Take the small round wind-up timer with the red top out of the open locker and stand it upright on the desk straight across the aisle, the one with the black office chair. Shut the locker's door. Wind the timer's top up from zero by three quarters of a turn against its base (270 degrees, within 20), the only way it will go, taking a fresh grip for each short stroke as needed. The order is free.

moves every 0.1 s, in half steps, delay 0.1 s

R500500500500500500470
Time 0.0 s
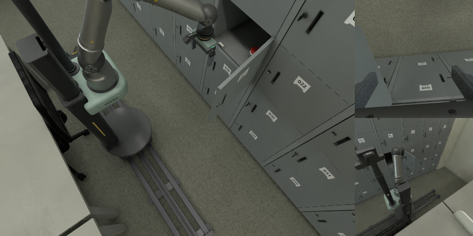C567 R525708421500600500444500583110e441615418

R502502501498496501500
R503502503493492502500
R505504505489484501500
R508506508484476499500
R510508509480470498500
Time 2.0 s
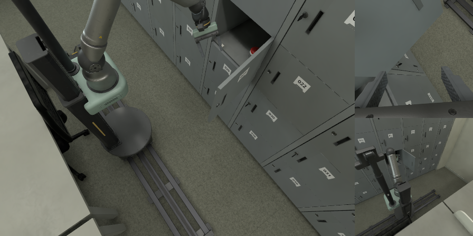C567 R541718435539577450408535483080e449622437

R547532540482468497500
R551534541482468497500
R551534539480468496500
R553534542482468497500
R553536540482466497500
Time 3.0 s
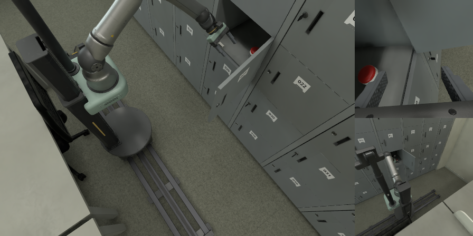C567 R571739457571559461440521422080e465645455

R559542540485466500500
R559542542486464498500
R559542542486464498500
R559542542486466498500e531558507
R559542540488466499500
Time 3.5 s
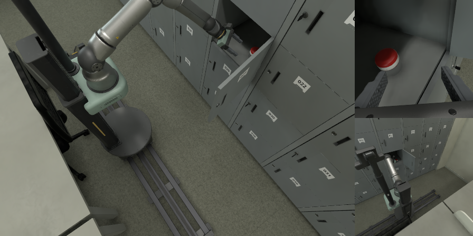C567 R587751469581554478469508405080e474660460

R558542539488466497500
R551536533490470497500
R538528527492476498500
R525514515496486499500
R510506507
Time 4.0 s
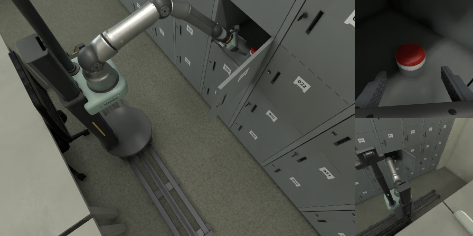C567 R599759477585552494493500400080e480674460

hold
hold
R508508500500500500497
R518518501500500500497
R531530500
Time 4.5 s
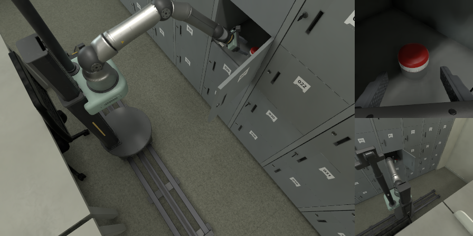C567 R601761477585552494493500400077e481677460

R539534501
R541536501
R542532499
R538526498
R534522499
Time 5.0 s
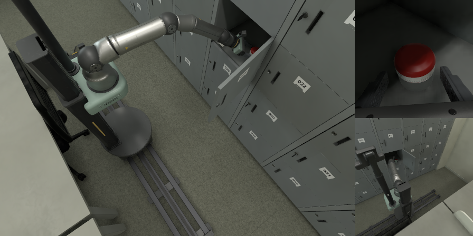C567 R612770477585552494493500400077e487695454

R527516499501498498500
R521512500
R513506499
R504502499500500500500
hold
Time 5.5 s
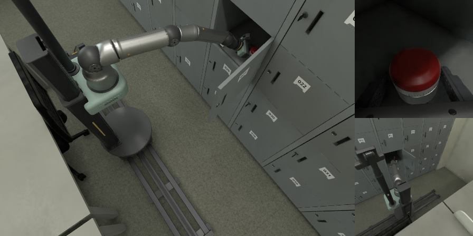C567 R616773477585552494494500400077e489705450

R500498500500500500460
R500500500500500500460
R500500500500500500460
R500500500500500500490
R498498499500500500490
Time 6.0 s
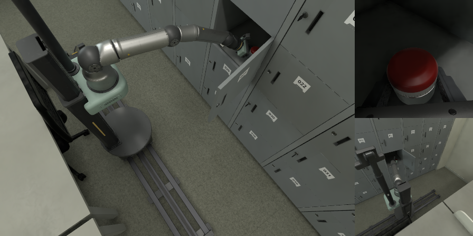C567 R616773477586552494493500400061e489705450

R490490499500502500490
R478478496500506500500
R459462484499514502500
R440450470498522501500
R429446457498528501500
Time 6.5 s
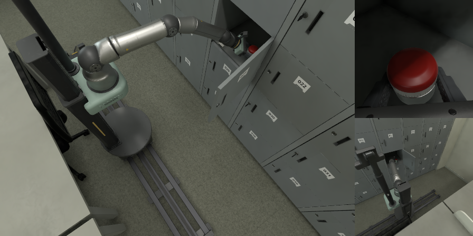C567 R608766473584552486484500401061e485688456

R423452447498534501500
R423458441498536501500e471420508
R423462441498536501500
R424464439499538502500
R424466439499538502500
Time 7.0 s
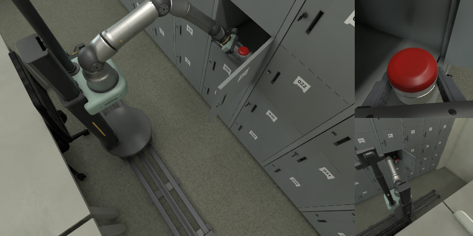C567 R587754457575552459453498412061e477666460

R424468437499538502500
R423470435498538501500
R421472434498536501500
R419472433500536500500
R418474431500536500500
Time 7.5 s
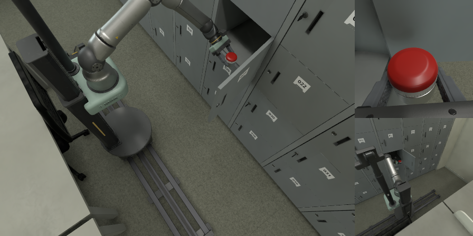C567 R566746440557552437426498432061e470653458

R418476431498534499500
R416478430499534498500
R414480430499534498500
R416484429499532498500
R416486429499532498500
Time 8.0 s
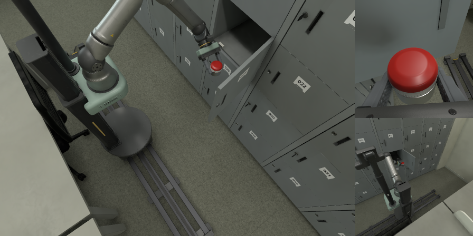C567 R543740420536551422409500458061e463642455

R416486429499532498500
R416486429500532500500e490470470
R418486429499534502500
R422486432499534502500
R436488447499528502500
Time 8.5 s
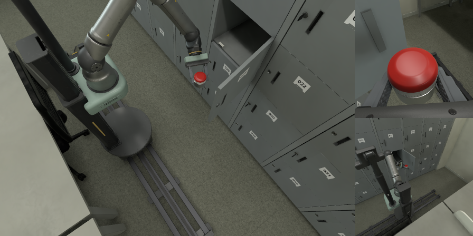C567 R521736401512550414401501487061e460634448

R453490462499520502500
R476496481500512500500
hold
R500500500
hold
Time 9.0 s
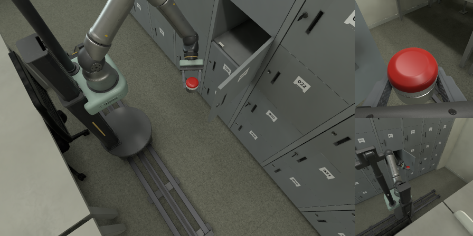C567 R514735396503550414400500497061e459633445

R499498498
R487496488500506500500
R468494474502514501500
R445490453502524501500
R424486437502532501500
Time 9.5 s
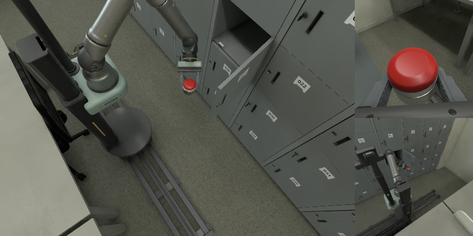C567 R507734390494551414400500507061e458631442

R416486430500536500500
R414486428500536500500
R417488427502536501500
R419492425502536501500
R421494426502536501500
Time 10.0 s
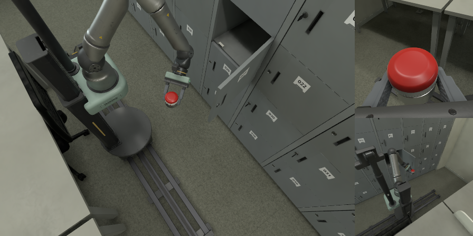C567 R484731370466553422408500540061e456626432

R421494426502538501500
R423494426503538503500
R425494427503536503500
R425496427503536503500
R425498429503536503500
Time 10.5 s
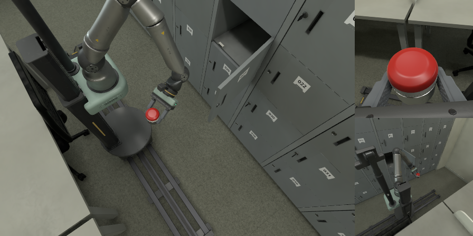C567 R463730349440554441428496570061e458625418

R425502429501536502500
R422502430502536501500
R420504432504536501500
R419506433502536501500
R419510435502536501500
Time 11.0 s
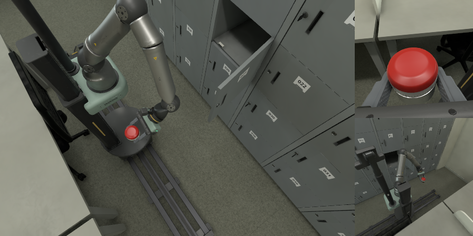C567 R441731330423554467457493590061e462629401

R420512438502534501500
R418512437500534500500
R417514441500532500500
R414518443500532500500
R416520445500532500500
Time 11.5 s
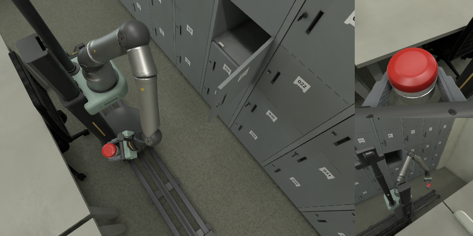C567 R418735313416554495489492599061e462638378

R415524447500530500500
R414526451498530501500
R412528452498530501500
R414530453498528501500
R413532455498528501500
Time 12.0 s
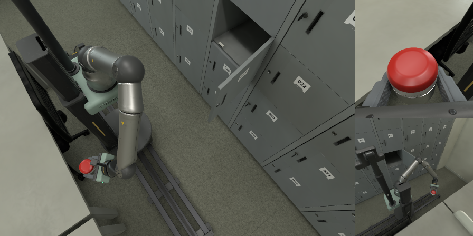C567 R393743299418554519518493598061e455651354

R413534457498526501500
R412536458498526501500
R416540460497526503500
R416544460497524503500
R415546461497524503500
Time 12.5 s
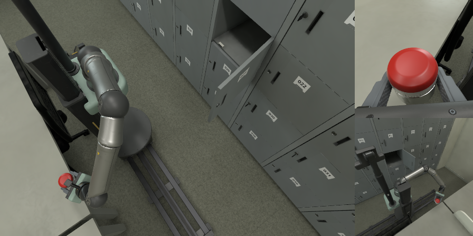C567 R370754287424553538543496590061e439669333

R419550464497524503500
R424554468497522503500
R435554473497516503500
R446552478498514501500
R461548483498510501500
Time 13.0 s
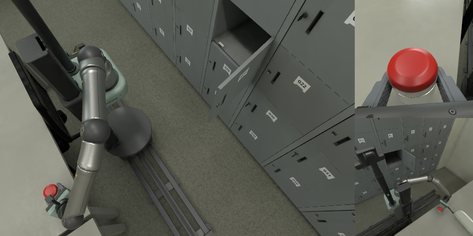C567 R350768279431552551559499580061e419691321

R472544488499506502500
R485534494499504502500
R492526498
R498514499
hold
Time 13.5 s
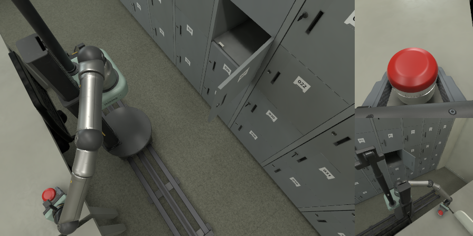C567 R346777278433551553562500578061e412701320

hold
R500498500
hold
R500504500
R500508500
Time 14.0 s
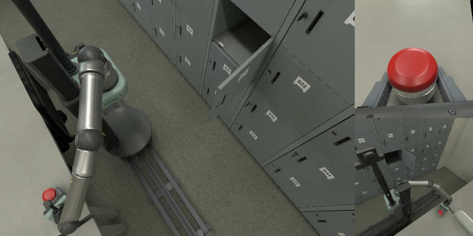C567 R346777277433552553562500578061e412701320

R500510500
R500510500
R500512500
R500510500
R500500500
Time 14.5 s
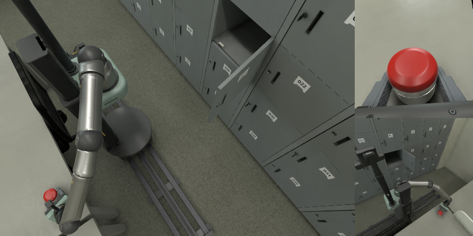C567 R346780277433551553562500578061e411704319

hold
hold
hold
hold
hold
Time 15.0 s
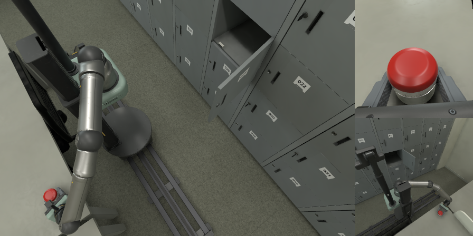C567 R346780277433551553562500578061e412703319

R500500500500500500519
hold
hold
hold
hold
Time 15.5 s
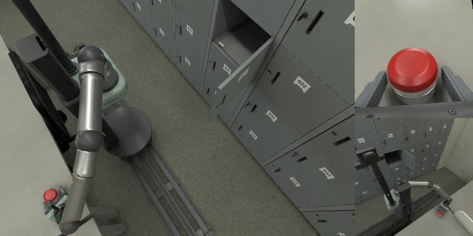C567 R346780277433551553562500578080e412703319

Re508504502
Re514512502
hold
R500500500493500490500e510480501
R500498500483500479500
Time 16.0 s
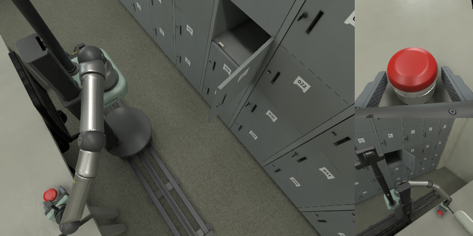C567 R346780277435555552562500578080e414703320

R500496500477500473500
R502496499476500468500
R502496499476500468500
R502496499475500470500
R503494497475500470500
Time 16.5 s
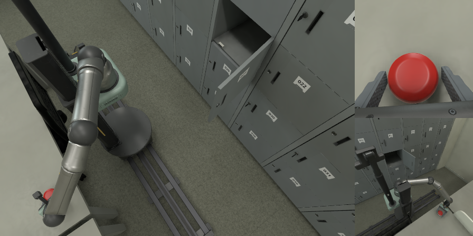C567 R346779277453581537562500578080e411682322

R503492497477500471500
R503494497477500471500
R502494499476500468500
R502492499476500468500
R503490497477500471500
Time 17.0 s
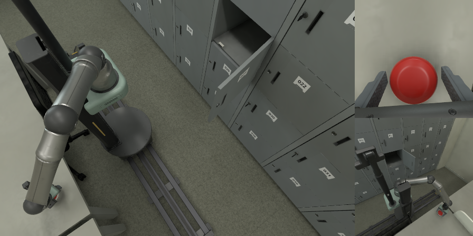C567 R347777277479597516562500578080e398664327

R504492495477500471500e441458525
R503490497476500468500e448466523
R502492499483500479500
R501496498494500492500
hold
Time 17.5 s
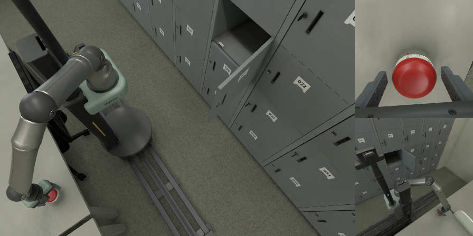C567 R348775276500600500562500578080e387656331

hold
hold
R500500500498502499460
R499500502498502499460
R499500502500500500460
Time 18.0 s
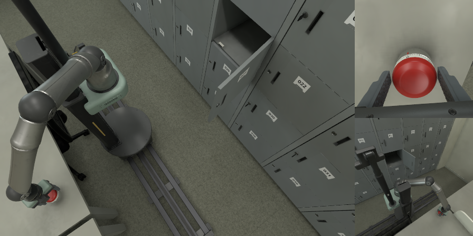C567 R348775276500600499563500578061e386656332

R500500500500500500490
R500502500500500500490
R500506500500500500490
R500512500
R500516500500502500500
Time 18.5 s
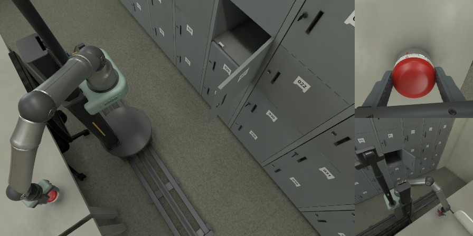C567 R348775276500600499563500578061e386656332

R500520500500506500500
R500520500502522501500
R500520500502544501500
R500520500500572500500
R500520500500594500500
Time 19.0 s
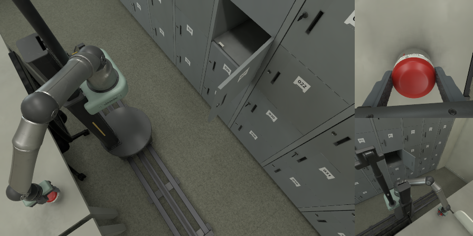C567 R348775276500600499585500553061e389658330

R500520500502604501500
R500520500502606501500
R502520501500608500500
R502520501500608500500
R502520501502606501500
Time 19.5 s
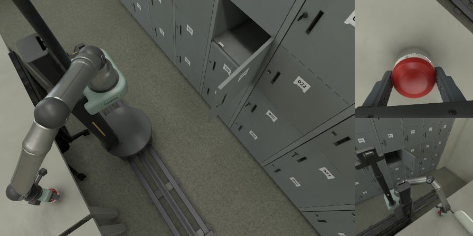C567 R348775276500600499591500458061e398662328

R502520501502606501500
R502520501502608501500
R502520501502608501500e533538486
R502520501502606501500e530536488
R502520501500606500500e526534489
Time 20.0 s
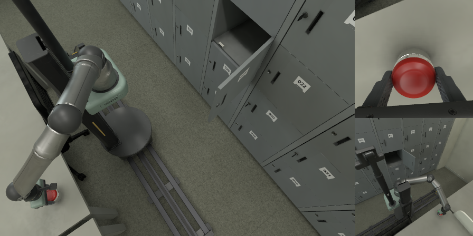C567 R347775276500600500514500401061e406668325

R502520499500608500500e526536489
R502520499500608500500
R502520499500606500500
R502520499500606500500
R502520499500608500500
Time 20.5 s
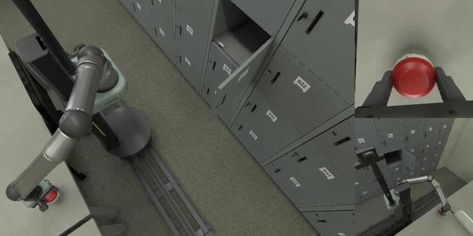C567 R347775276500600500424500435061e412674324

R502520499500608500500
R502520499500606500500e518532495
R502520499500606500500e518534495
R502520499500606500500e512534493
R501520498500604500500e510530494
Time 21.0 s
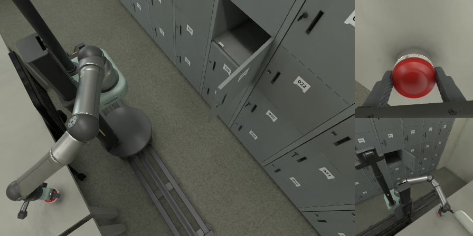C567 R348775276500600500404500529061e416680323

R501520498500586500500e507524496
R501520498500564500500e504524495
R501520498500536500500
R501520498500514500500
hold
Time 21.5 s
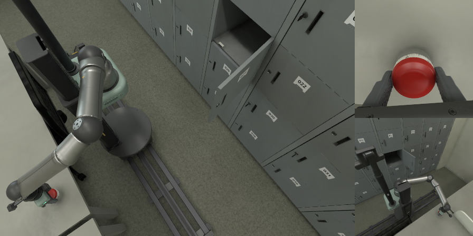C567 R348775276500600500430500571061e418683322

hold
R501510498
R501502498500500500519
R500500500
R500498500
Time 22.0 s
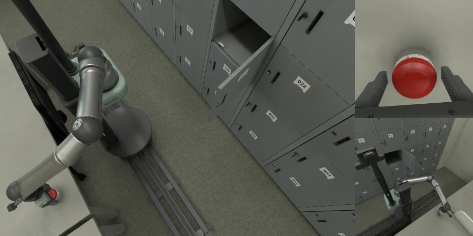C567 R348775276500600500430500572080e418682322

hold
R500498500
R500488500
R502474501
R512458503501498498500
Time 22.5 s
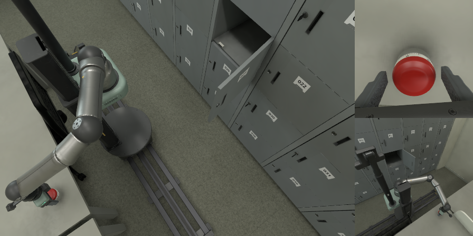C567 R348772276500600500430500572080e418680323

R525450507502496494500
R556456516501490488500
R587470525503484482500e542460522
R604478529505482481500
R608480531505482481460
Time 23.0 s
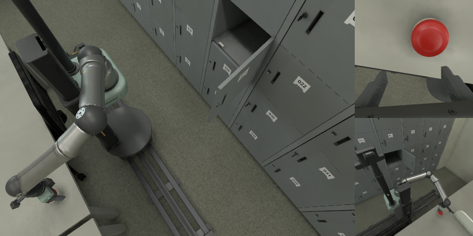C567 R366762281512599503423507564080e427669328

R607480532506480479460
R609480533506480479460
R609480533506480479460
R609478533506480479465e538470534
R607478532505480481500
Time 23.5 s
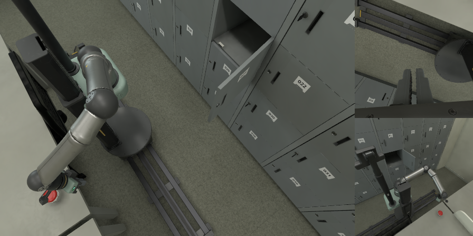C567 R396756290529595511415520549000e438658338

R607480534505480481500
R607478534506480479500
R607478534508480479500
R606478536507480481500
R605478534505480481500
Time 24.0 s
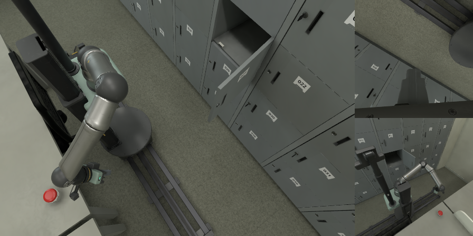C567 R426750300543587523412534534000e446650348

R605478534505480481500e526484532
R606478536505480481500e526486532
R606478538505480481500e522486531
R604478536505482481500
R604478536507480481500
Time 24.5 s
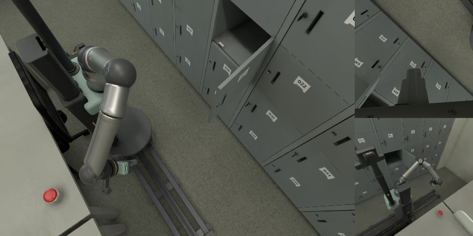C567 R455744310552577537415548519000e452646357

R604476538507480483500
R604476538507480483500
R604478538505480481500
R602478535505480481500
R602478537505480483500
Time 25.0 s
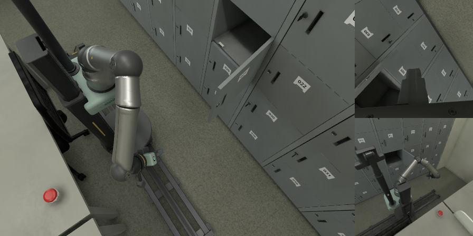C567 R483737320555566551421561506000e457645362

R603478540505480481500
R602478537505482481500e525514513
R602478537504482480500
R603478540504482478500
R601478539505482476500
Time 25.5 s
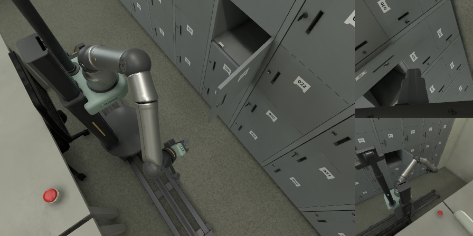C567 R512731331555553565434575495000e464649366

R599478540502484478500
R598476544502484478500
R597476546504484478500
R597478548504484480500
R594476551504482480500e530536511
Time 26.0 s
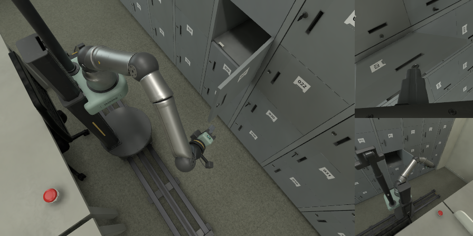C567 R539725343553540575452587488000e470655367

R590476557505482481500
R589478560507482483500
R583476565506480485500
R576476569506480485500
R560480567506482487500
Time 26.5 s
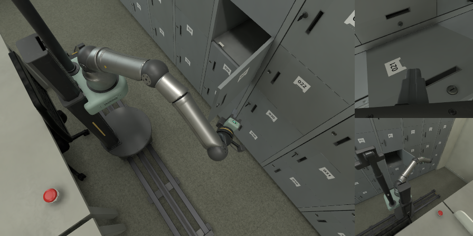C567 R563718361542528586469594485000e478668369

R542484556505486491500
R523492529504494495500
hold
R500500500
hold
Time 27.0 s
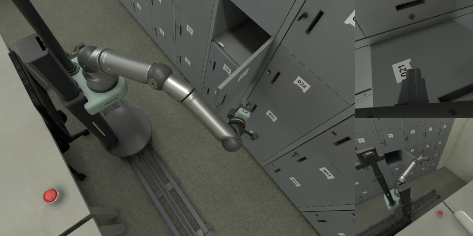C567 R569716368538524589474595486000e480673370

R501498502500498500500
R504496514502496499500
R508496531503494497500
R508494552504488495500
R502492565506486493500
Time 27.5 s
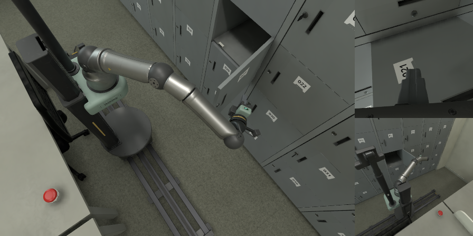C567 R570715375533521592477596486000e482674372

R490496564505488495500e507478535
R473496557503492497500e503458540
R461498549500494500500
R455500548499492502500
R452500551501490502500
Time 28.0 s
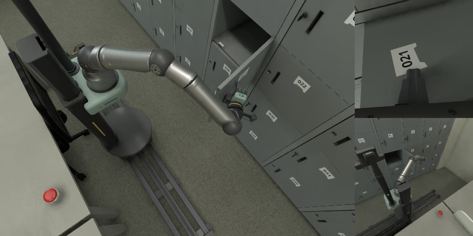C567 R563714390526518595480597487000e482663382

R453500557501488502500
R453500564499486504500
R455500572499486504500
R461500578501488504500
R466500582501488502500e495472548
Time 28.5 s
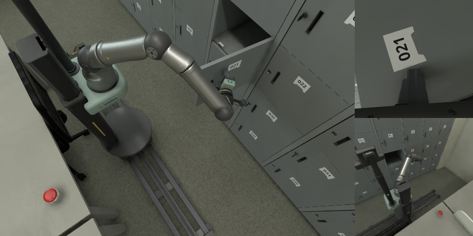C567 R550714409515518597478596485000e479652392

R474500584499490502500
R480500586499492502500
R487500584499494502500
R495498584499494502500
R501500585
